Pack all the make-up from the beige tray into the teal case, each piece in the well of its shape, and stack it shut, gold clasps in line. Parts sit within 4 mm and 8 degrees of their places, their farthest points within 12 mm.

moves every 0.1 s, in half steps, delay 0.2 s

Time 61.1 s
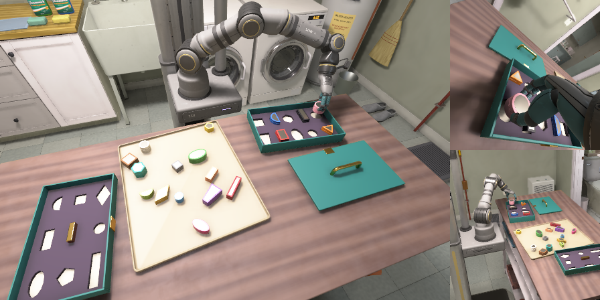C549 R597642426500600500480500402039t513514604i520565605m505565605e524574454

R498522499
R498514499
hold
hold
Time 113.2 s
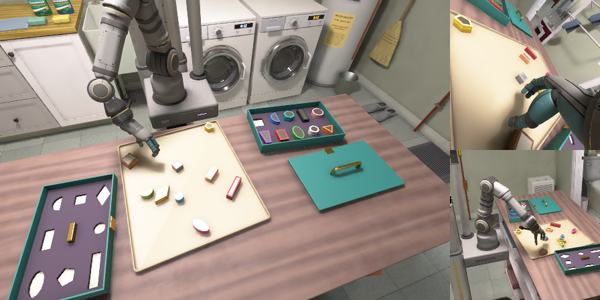C549 R433642369500600499582500443051t512507605i520571605m505571605e432545439

B501478499
hold
hold
hold
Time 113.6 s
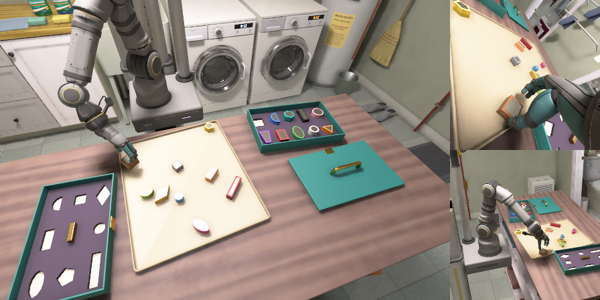C549 R422642366500600499582500442051t512507605i520571605m505571605e422545435

hold
hold
R495506497
R493514496502502500500
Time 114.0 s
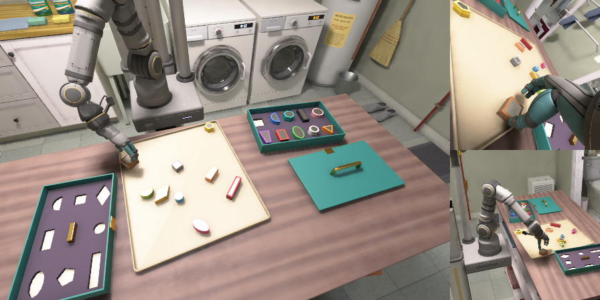C549 R423642366500600499582500442051t512507605i520571605m505571605e422545435

R493524496
R497532497t501504500i500496500m500497500
R500532498t501506500i500494500m500495500
R500526500m500495500
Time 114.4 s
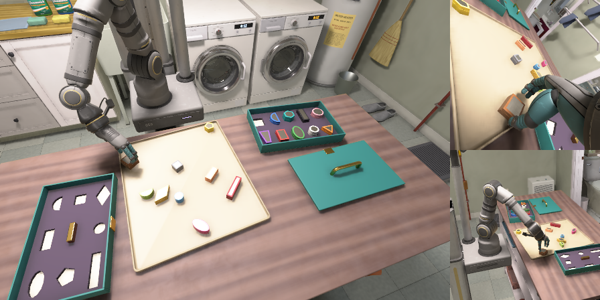C549 R422645366500600500581500442048t512509605i520569605m505569605e421546432

R500516500t500505500i500495500m500495500
R500510500t500504500i500495500m500495500
Rt500504500i500495500m500495500
Rt500502500i500500501m500499500
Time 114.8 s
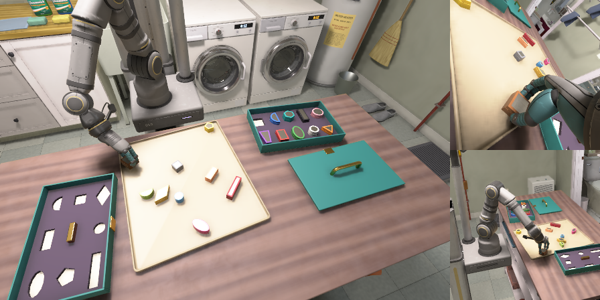C549 R422648366500600500581500442038t513513605i520564605m505564605e420547430

Rt500507499i500499500m500498499
Rt501513497i499496499m500496498
Rt501514497i499494498m500494498
Rt501514498i499492499m500492499
R500492498
R500480498
